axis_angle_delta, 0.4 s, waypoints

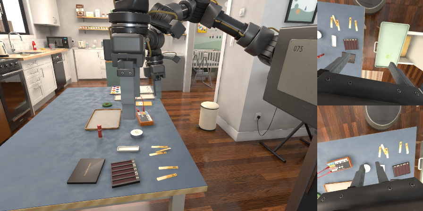R 553 -204 210, -10 2 -99, -21 98 4, 30. L 614 152 308, 0 0 -100, 0 100 0, 110. Camera 577 482 424, -4 -93 -36, -100 3 2

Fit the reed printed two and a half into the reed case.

right position: -1.6 8.1 -13.7; rotation: 0.07 0.46 0.88 17.1
left position: 0.0 0.0 0.0
